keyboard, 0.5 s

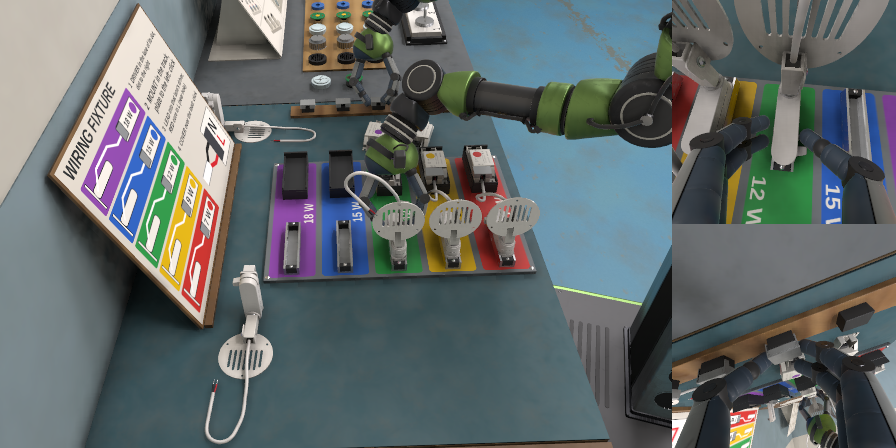R 68 730 1178, 5 79 -62, 97 -20 -17, 25, tips 0 -21 146, 12 24 148, -12 18 146. L 82 719 756, 6 82 -57, -100 5 -4, 32, tips 0 26 144, 12 -24 147, -12 -24 146. Base. Camera 764, -2 69 73, 100 3 0

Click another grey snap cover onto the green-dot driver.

R> r29 s12 x22 thumb 0 4 -1 index 0 -9 -2 middle 0 -6 -1 L> a28 r58 s3 k17 e10 l10 z8 thumb 0 0 1
